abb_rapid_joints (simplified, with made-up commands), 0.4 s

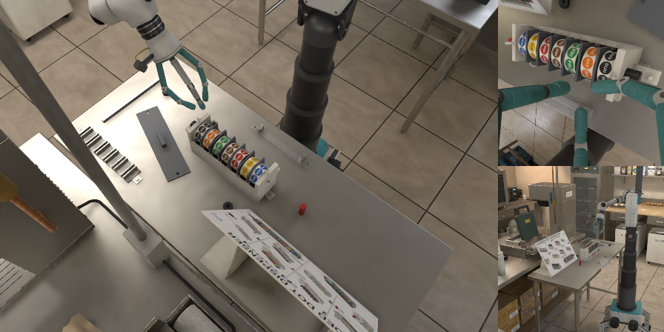R joints 42 83 -67 121 -79 51 -33, 351 -190 195, 7 54 -84, -51 -70 -50, 29, tips 0 -21 200, 18 10 199, -18 10 200. Torso joints 537. Base. Camera 842 220 998, -43 -23 -88, -49 87 1
MoveAbsJ [42.2,83.0,-66.7,120.7,-78.8,50.7,-33.2], v10, fine, tool0;
g_MoveTo 28.8;
Set_thumb [0.0,-20.7,199.5];
Set_index [18.1,10.3,199.3];
Set_middle [-18.1,10.3,199.8];
Set_torso [536.7];
Set_base [0.0,0.0,0.0];

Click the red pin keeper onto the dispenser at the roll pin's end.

MoveAbsJ [58.3,54.2,-70.3,118.1,-95.3,74.6,-28.6], v300, fine, tool0;
Set_index [18.2,10.3,199.3];
Set_middle [-17.7,10.9,199.7];
Set_base [0.0,0.1,0.0];
